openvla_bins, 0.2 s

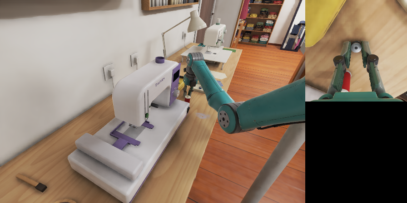R 214 -45 1004, -3 75 66, 98 -10 17, 19. Camera 538, 1 -83 -55

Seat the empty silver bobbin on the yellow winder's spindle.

128 128 128 128 128 128 0
